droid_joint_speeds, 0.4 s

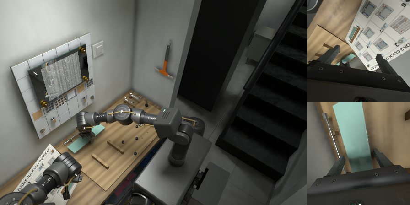R joints 83 -11 -119 33 -70 1 53, 684 -101 46, 23 -22 -95, -97 5 -24, 86. L joints 127 41 -121 139 -61 -10 -54, 467 240 266, 41 -12 -91, 78 55 28, 110. Torso joints 758. Base. Camera -57 506 1315, 31 -64 -70, -84 -54 12

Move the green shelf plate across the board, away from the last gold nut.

[-0.02, -0.02, -0.02, -0.06, 0.01, 0.02, -0.03, 0.49, 0.00, 0.00, 0.00, 0.00, 0.00, 0.00, -0.01, 0.00, 0.000, 0.000, 0.000, 0.000]
